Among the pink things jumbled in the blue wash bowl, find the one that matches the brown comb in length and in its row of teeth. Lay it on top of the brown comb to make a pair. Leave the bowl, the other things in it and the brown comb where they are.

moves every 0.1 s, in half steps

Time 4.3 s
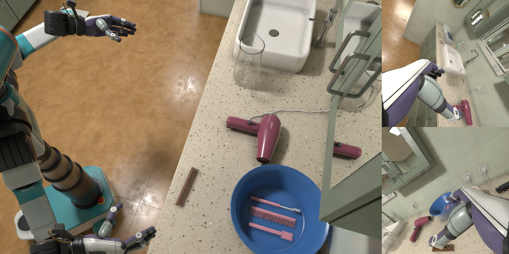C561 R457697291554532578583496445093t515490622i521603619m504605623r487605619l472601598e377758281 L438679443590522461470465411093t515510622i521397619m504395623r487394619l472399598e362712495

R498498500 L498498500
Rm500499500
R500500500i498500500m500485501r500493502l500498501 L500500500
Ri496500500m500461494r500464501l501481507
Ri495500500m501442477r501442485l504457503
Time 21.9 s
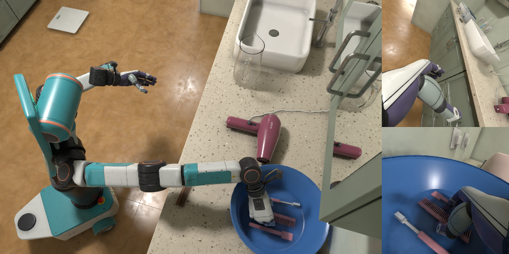C561 R564767307544590499497500400020t515520622i516575623m506537587r492531578l482532570e461733333 L446760448587529460475457413093t515510622i521397619m504395623r487394619l472399598e383796496

hold
R500502502
hold
Rt499499501
R500498500
R500496500t499500501
Rt500504500i500497500
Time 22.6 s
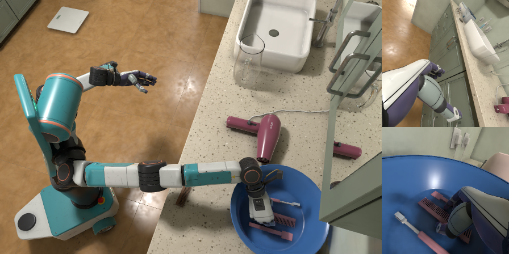C561 R565767307544590499497500400020t515520622i516575623m506537587r492531578l482532570e462733333 L446760448587529460475457413093t515510622i521397619m504395623r487394619l472399598e383796496

Rt500505500
Rt500506499
Rt500505500i499498500
Rt500504500i499498500
Rt500503500
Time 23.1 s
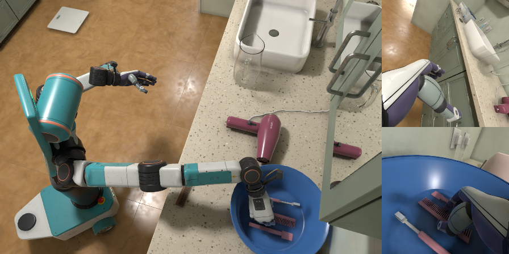C561 R565767307544590499497500400012t515527622i515571623m506537587r492531578l482532570e462733333 L446760448587529460475457413093t515510622i521397619m504395623r487394619l472399598e383796496

Rt500499500i500497500
Rt500504499i501498500m500499499
Rt500505499i501497500m500498496r500499496l501499497
Rl501499496
Rt500506499i500496500m500498496r500499496
R500498500i500495499m500498496r500499496l501499496
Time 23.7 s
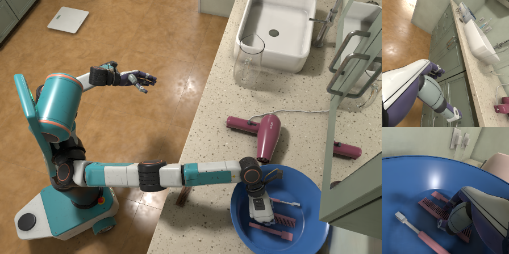C561 R565766307544590499497500400006t516531622i515569623m507534583r492530574l482531566e462733333 L446760448587529460475457413093t515510622i521397619m504395623r487394619l472399598e383796496

Rt500506498i500494499m500498496r500499496
R498498500t500506498i501494499m500499496r500499496l501500497
R498498498m500499496r500499496l501500497
R500496498m500499496r500499496
R500496498t500502500i500499500m500500497r500500497
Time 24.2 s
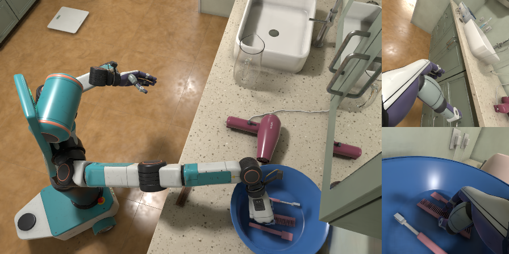C561 R564766307544590499497500400000t516535620i516565622m507533577r492529569l483531561e462733333 L446760447587529460475457413093t515510622i521397619m504395623r487394619l472399598e384796496

R500496500
R500494502
R500494502m500500501l501500501
R498494502
R496492500
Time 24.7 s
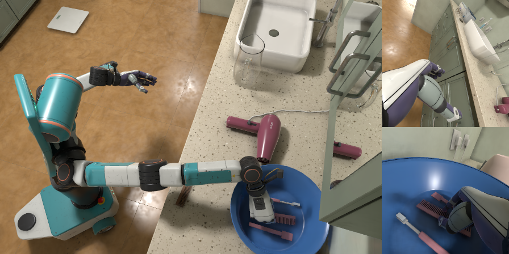C561 R565765307544590499497500400000t516535621i516565622m507533576r492529569l483531561e462733334 L446760448587529460475457413093t515510622i521397619m504395623r487394619l472399598e383796496

R494486498
R494484498
R494482498
R494480500
R496486500
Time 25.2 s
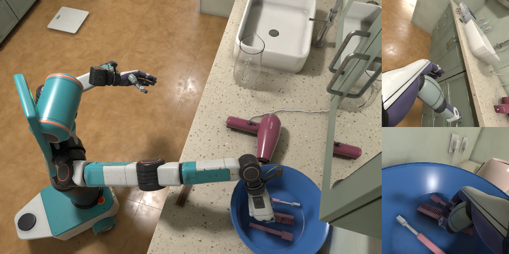C561 R563760307544590499497500400000t516535621i516565622m507533576r492529569l483531561e461731334 L446760448587529460475457413093t515510622i521397619m504395623r487394619l472399598e383796496

hold
Rt500502500i500498500
Rt500503499i500496499m500500499r500500498
Rt499499501i499502500m499504510r499502509l499502510
Rt499501501i499500500
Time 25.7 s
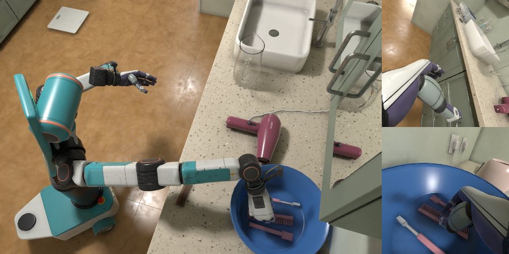C561 R563760307544590499497500400000t515537621i516563622m506534581r492530573l482531565e461731334 L446760448587529460475457413093t515510622i521397619m504395623r487394619l472399598e384796496

Ri499503501l499502508
Rt500503501
Rt500503501i500498500
Rt500504500i501496499
Rt500504500i501495499
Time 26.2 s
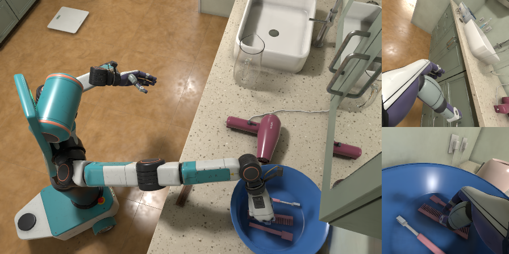C561 R563760307544590499497500400000t515540622i516561622m506537586r491531578l481532570e461731334 L446760448587529460475457413093t515510622i521397619m504395623r487394619l472399598e384796496

R498498500t500505500
Ri499503501
Ri499504501
hold
Ri500498500
Ri501496500
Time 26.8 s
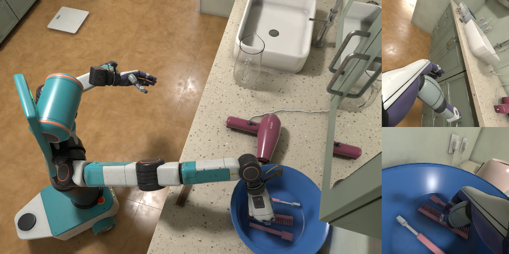C561 R563760307544590499497500400000t516541623i516563622m506538587r491531578l481532570e461730333 L446760448587529460475457413093t515510622i521397619m504395623r487394619l472399598e384796496

Rt499499500i500501500
Rt499485502i499516501
Rt499466502i499527500
Rt499459500i500536497
Rt501466498i500525496
